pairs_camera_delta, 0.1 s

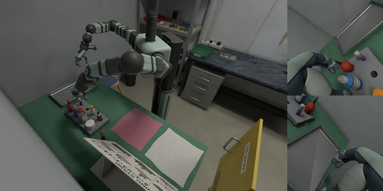R -493 -257 1138, -4 73 68, -63 51 -59, 54, tips 13 6 104, 20 73 105, 6 73 105, -9 33 56. L -377 9 851, -4 73 68, 92 30 -26, 47, tips 13 -10 105, 20 -70 105, 6 -69 105, -8 -34 55. Base. Camera 801, 4 -73 -68

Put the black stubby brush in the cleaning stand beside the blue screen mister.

R: position x=+0 y=+0 z=+1 grip=+1 thumb thumb_x=+0 thumb_y=-1 thumb_z=+0 index index_x=+0 index_y=+0 index_z=+0 middle middle_x=+0 middle_y=+1 middle_z=+0 ring ring_x=+0 ring_y=+0 ring_z=+0 | L: position x=+32 y=+28 z=-28 rotation rx=+0.0 ry=+0.1 rz=-0.1 grip=+1 thumb thumb_x=+0 thumb_y=+0 thumb_z=+0 index index_x=+0 index_y=+0 index_z=+0 middle middle_x=+0 middle_y=+0 middle_z=+0 ring ring_x=+0 ring_y=+0 ring_z=-1 | base forward=+0 left=+0 turn_left=+0.0
